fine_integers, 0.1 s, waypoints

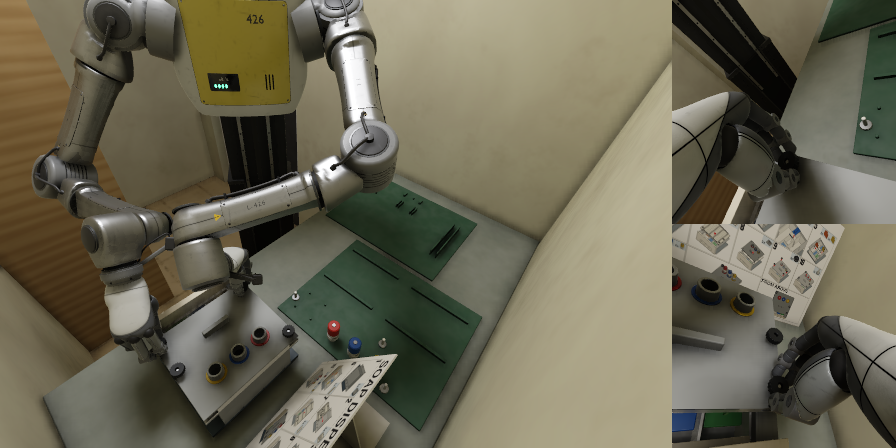R 565 -210 134, 1 0 -100, 99 17 1, 18, tips 16 34 134, 26 68 135, 6 68 135, -11 47 60. L 449 -49 132, 0 0 -100, 99 -15 0, 17, tips 16 -34 134, 26 -68 135, 7 -67 135, -11 -47 60. Base. Camera 923 49 752, -72 18 -67, 19 98 6
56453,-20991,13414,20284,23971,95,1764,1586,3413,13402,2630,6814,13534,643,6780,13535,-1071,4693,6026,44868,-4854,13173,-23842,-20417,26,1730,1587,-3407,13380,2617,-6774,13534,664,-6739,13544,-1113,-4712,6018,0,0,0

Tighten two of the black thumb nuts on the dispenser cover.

56497,-21103,13480,20235,23959,39,287,1585,3803,13301,2612,6606,13498,650,6574,13498,-1070,4700,6026,44974,-4897,13186,-23830,-20428,-28,332,1589,-3815,13270,2520,-6480,13435,665,-6542,13445,-1112,-4720,6020,23,32,-1
